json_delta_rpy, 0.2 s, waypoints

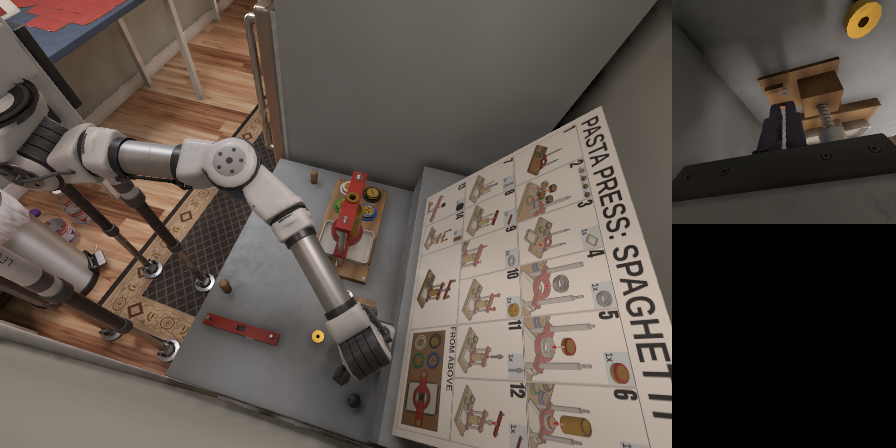R 878 -32 57, -1 48 -87, -100 0 1, 6. Camera 834 -251 753, -10 54 -84, 96 27 6

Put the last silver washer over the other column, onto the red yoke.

{"arm": {"position": {"x": -0.2, "y": 0.1, "z": 0.0}, "rotation": {"roll": -0.1, "pitch": -0.2, "yaw": -0.1}, "grip": 0.07}}
